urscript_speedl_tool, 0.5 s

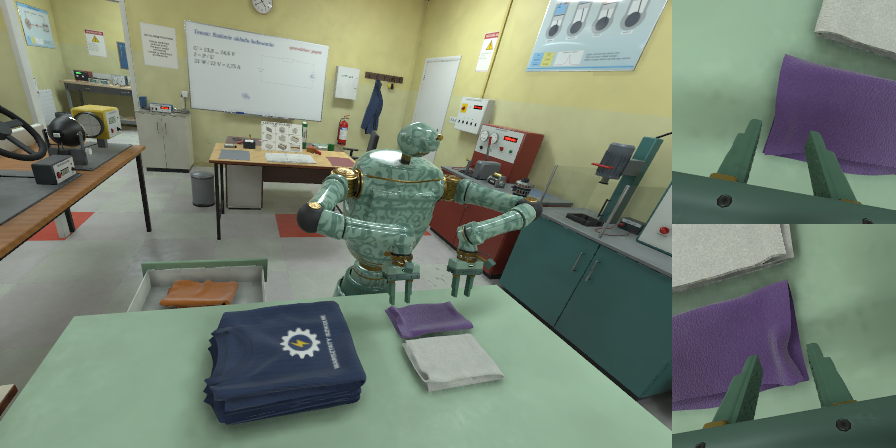R 284 595 777, 11 95 -28, -97 4 -25, 43. L 514 594 848, 3 96 -26, -96 -4 -26, 43. Base. Camera 1459, 5 41 91, 99 -13 0

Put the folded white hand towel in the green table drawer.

speedl(in_tool([0.008, 0.000, -0.013, 0.00, -0.02, 0.00]), a=5) # right
rq_move(155) # right
speedl(in_tool([0.008, 0.000, -0.013, -0.01, -0.02, 0.00]), a=5) # left
rq_move(152) # left
set_base([0.000, 0.000, 0.000])
